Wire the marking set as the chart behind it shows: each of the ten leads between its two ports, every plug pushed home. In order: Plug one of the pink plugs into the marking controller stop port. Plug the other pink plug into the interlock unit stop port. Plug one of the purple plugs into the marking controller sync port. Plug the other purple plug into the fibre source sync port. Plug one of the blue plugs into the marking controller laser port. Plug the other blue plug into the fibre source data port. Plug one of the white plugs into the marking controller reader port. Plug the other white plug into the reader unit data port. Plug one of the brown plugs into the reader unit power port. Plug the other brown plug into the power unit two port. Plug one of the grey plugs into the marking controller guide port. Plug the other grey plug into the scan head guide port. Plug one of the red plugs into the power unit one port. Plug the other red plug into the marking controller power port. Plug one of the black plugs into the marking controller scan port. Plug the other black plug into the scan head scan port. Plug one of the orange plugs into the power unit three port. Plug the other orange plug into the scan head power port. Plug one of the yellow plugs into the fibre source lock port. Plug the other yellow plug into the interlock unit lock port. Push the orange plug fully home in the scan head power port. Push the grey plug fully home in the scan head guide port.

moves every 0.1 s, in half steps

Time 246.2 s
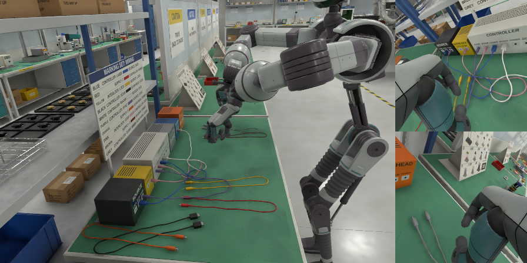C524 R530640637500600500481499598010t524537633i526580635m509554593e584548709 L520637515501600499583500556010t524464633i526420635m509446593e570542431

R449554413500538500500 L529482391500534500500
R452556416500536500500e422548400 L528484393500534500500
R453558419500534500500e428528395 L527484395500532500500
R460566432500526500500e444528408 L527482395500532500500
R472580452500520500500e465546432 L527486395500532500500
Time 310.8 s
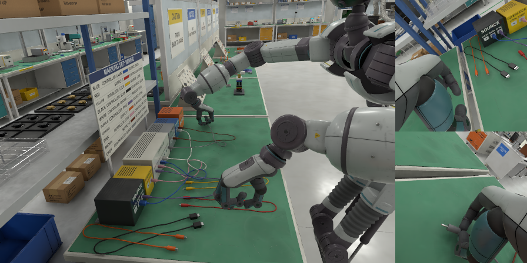C524 R507669650499600500589501545000t524547633i528567635m509555585e582565648 L524629398500600499600500502010t524463633i526420636m508446593e643559331

R499432491501486498500e509456515
R497434480500472500500m500500496e515456517
R497446469500456500500e517460516
R498468462500444500500e514468512
R497484460500440500500m500501498e513476512
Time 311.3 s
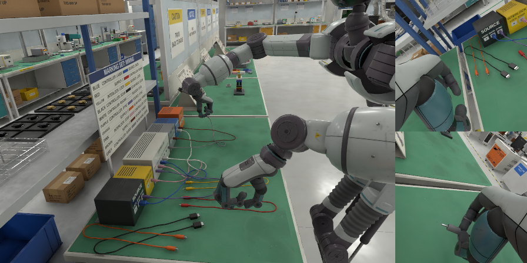C524 R506655645499600501571500570000t524547633i528567635m509555580e586555651 L524629398500600499600500502010t524463633i526420636m508446593e643559331

R492496462500442500500e510484508
R486504464500446500500e505488504
R479514472500456500500
R473526481500468500500
R473526491499482502500
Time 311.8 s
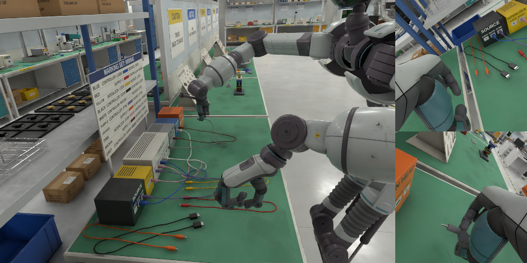C524 R502657636500600501535500594000t524547633i528567635m509556578e586553651 L524629398500600499600500502010t524463633i526420636m508446593e643559331

R479520498499492502500
R491512501
R497504501
hold
hold
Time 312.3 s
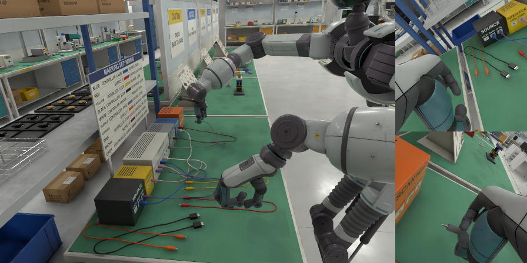C524 R499660636499600500532500595000t524547633i528567635m509556578e584555650 L524629398500600499600500502010t524463633i526420636m508446593e643559331

R490502503
R479506504
R465510505500498500500
R458510507e469506475
R458510507
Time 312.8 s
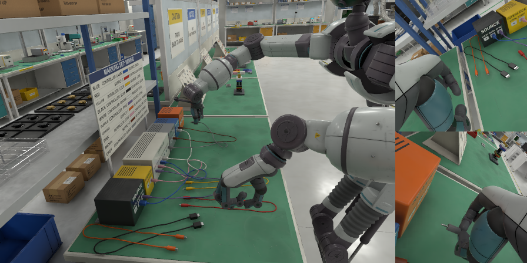C524 R493661637499600500531500595000t524547633i528567635m509556578e580556647 L524629398500600499600500502010t524463633i526420636m508446593e643559331

R465508507500500500500
R476508506
R484504502
hold
hold
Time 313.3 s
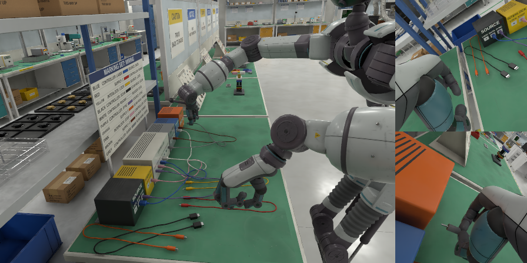C524 R487663638499600500531500595000t524547633i528567635m509556578e576558643 L524629398500600499600500502010t524463633i526420636m508446593e643559331

hold
hold
R497500503
R492500503
R486500503501498498500
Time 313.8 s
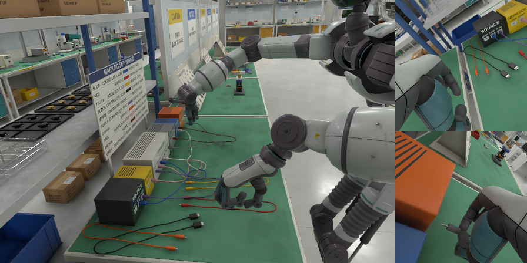C524 R486663639499600500531500595000t524547633i528567635m509556578e576558643 L524629398500600499600500502010t524463633i526420636m508446593e643559331

R482500501
R480500503
R480500503
R481500503
R483502504
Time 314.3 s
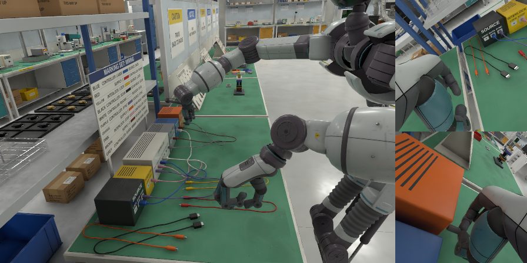C524 R481663640500600500530500595000t524547633i528567635m509556578e573559640 L524629398500600499600500502010t524463633i526420636m508446593e643559331

R487502501
R491500501
hold
hold
hold
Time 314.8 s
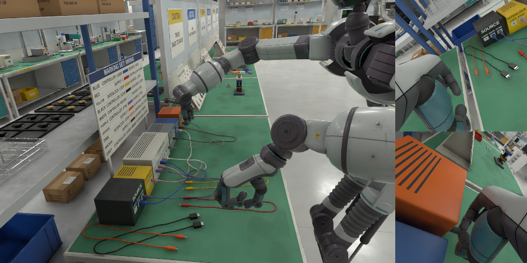C524 R480663640500600501530499595000t523548633i528567635m509556578e572560638 L524629398500600499600500502010t524463633i526420636m508446593e643559331

R493500501t502509496i502491495
R486500503t502510495i502490494e489496491
R482500501
R480500503i502491495
R476498501t503509496m500500501
